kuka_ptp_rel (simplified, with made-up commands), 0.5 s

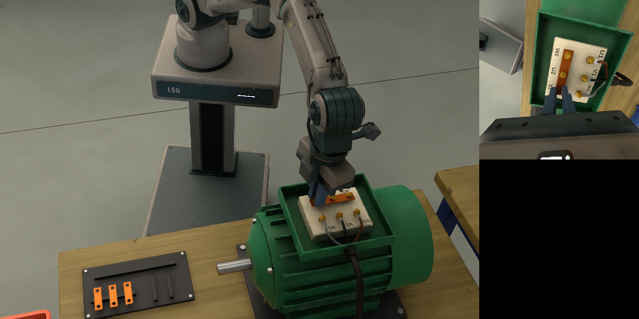R joints -40 50 -27 55 19 80 73, 639 302 291, -1 -2 -100, 82 58 -2, 10. Torso joints 552. Camera 1323 197 1128, -67 -4 -74, -9 100 3

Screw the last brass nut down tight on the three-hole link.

PTP_REL {A1 -4.91, A2 2.18, A3 -11.83, A4 0.38, A5 9.30, A6 1.61, A7 53.16}
GRIP(0.0)
SET_torso({t1 -1.0})
